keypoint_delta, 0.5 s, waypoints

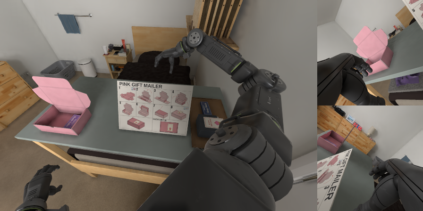R 25 308 566, -24 97 5, -89 -24 38, 72, tips 13 -3 105, 18 82 105, 3 81 106, -11 82 102, -24 82 89. L -373 499 109, -21 88 42, 40 47 -79, 55, tips 13 -6 105, 18 -73 105, 4 -73 105, -10 -74 102, -23 -75 92. Base. Head -42 46. Camera 1446, 0 72 69, 100 0 0

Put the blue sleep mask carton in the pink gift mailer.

R631630533533493534525514482t500500500i500500500m500500500r500499500l500500500 L499500500502503497498499504i500500500m500500500r500500500l500500500 B500500500 E500500
